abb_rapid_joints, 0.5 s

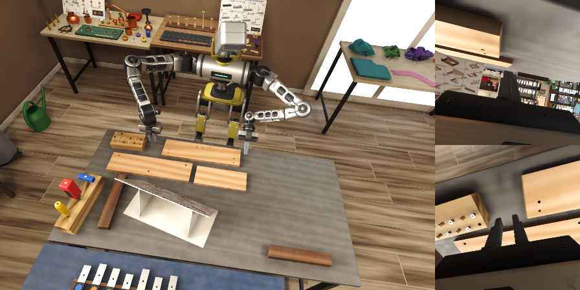R joints 107 56 -120 99 97 -73 35, 452 -303 855, 0 0 -100, -7 100 0, 21. L joints 73 60 -122 139 -13 -83 110, 397 221 826, 86 6 -50, -7 100 0, 0. Torso joints 349. Base. Camera 1261 138 1921, -62 -6 -78, -19 98 8
T_ROB_R: MoveAbsJ [107.0,56.5,-120.3,98.8,97.0,-72.8,34.8], vmax, fine, tool0;
T_ROB_R: g_MoveTo 21.0;
T_ROB_L: MoveAbsJ [73.5,60.1,-121.6,139.5,-13.1,-83.1,109.9], vmax, fine, tool0;
T_ROB_L: g_MoveTo 0.0;
Set_torso [349.2];
Set_base [0.0,0.0,0.0];

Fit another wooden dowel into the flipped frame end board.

T_ROB_R: MoveAbsJ [106.2,61.5,-120.4,80.4,100.6,-75.9,11.5], vmax, fine, tool0;
T_ROB_L: MoveAbsJ [73.4,60.0,-121.7,139.4,-13.1,-83.2,109.9], vmax, fine, tool0;
Set_base [-0.1,0.0,0.0];
